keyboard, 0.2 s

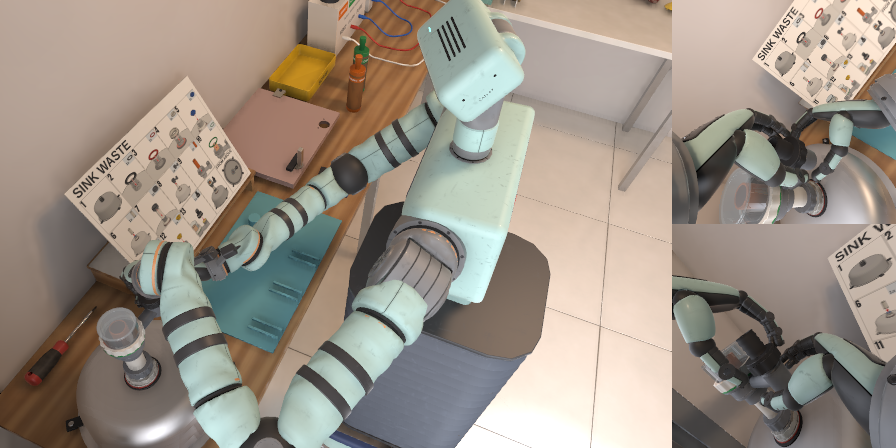R -276 835 475, -36 14 -92, -93 0 37, 47, tips 13 9 104, 18 70 105, 4 69 105. L -273 796 474, 1 100 -1, 85 -1 -53, 50, tips 13 -8 105, 20 -70 106, 5 -71 106. Base. Camera 1839, 5 77 63, 100 -6 0

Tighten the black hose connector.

R> x1 L> a1 q20
